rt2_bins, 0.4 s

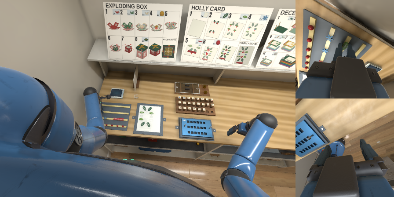R 521 -367 117, 0 0 -100, 0 -100 0, 94. L 386 516 21, 0 0 -100, 82 57 0, 18. Base. Head 23 58. Camera 94 27 919, 49 21 -85, 39 -92 0

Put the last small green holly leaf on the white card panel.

0 128 128 128 128 128 128 0 128 128 133 128 128 128 254 128 128 128 128 128
